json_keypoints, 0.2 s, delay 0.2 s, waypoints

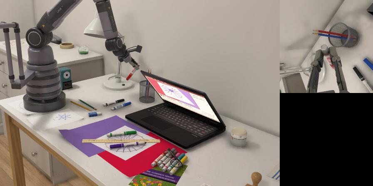R 445 60 951, 46 61 -65, 26 -79 -55, 13. Camera 556 -1588 1432, -5 93 -35, 100 6 2
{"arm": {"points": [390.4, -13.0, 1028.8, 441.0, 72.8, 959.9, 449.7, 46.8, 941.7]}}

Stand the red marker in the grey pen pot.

{"arm": {"points": [408.1, 5.0, 1038.8, 455.6, 91.3, 969.5, 468.3, 77.0, 963.4]}}
